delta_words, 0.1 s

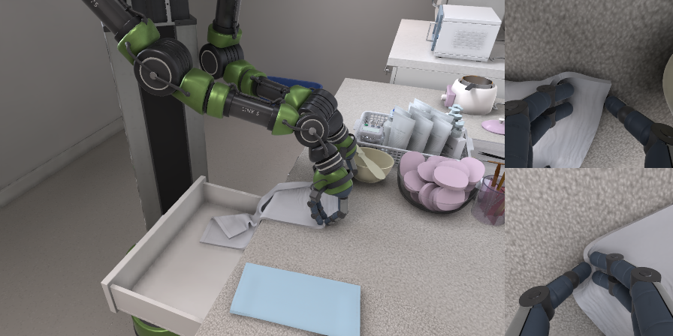R 182 595 670, -2 100 1, -81 -2 59, 0, tips 0 -6 147, 12 10 148, -12 10 147. L 225 596 818, -3 100 -2, 100 3 5, 34, tips 0 27 146, 12 -24 147, -12 -24 146. Camera 1375, 0 55 83, 100 0 0

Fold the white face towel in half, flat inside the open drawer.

R left 1 down 4 near 1 tipaway 0t500517490i500484493m500483494 L right 1 down 1 away 3 tipaway 1 ccw 1 close 1t500499499i500501501m500499501
